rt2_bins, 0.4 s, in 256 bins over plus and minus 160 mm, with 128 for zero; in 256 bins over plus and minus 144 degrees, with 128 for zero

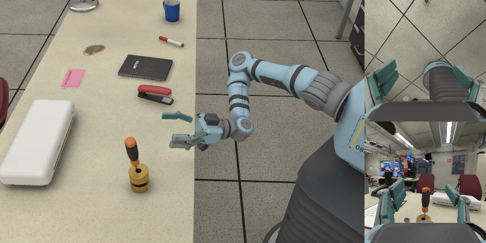R 404 -451 223, 86 -43 28, -46 -89 1, 92. L 552 212 60, 0 0 -100, 0 -100 0, 120. Camera 894 120 951, -50 -53 -68, -73 68 0

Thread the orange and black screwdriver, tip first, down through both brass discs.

1 128 128 128 128 128 128 60 128 128 128 128 128 128 0
